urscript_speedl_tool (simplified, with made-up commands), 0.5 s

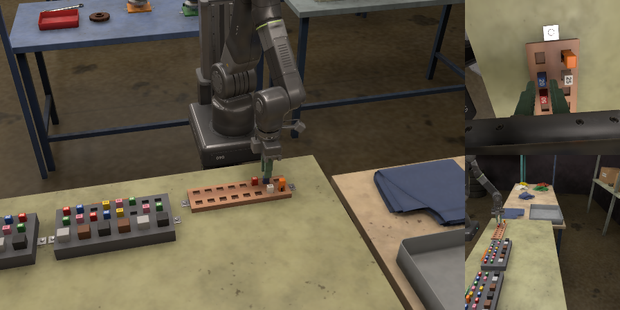R 96 911 1144, 0 100 0, 22 0 -98, 21. Base. Camera 971, 0 60 80, 100 0 0

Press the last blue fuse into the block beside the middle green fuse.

speedl(in_tool([0.000, -0.001, 0.027, 0.00, 0.00, 0.00]), a=5)
rq_move(207)
set_base([0.000, 0.000, 0.000])
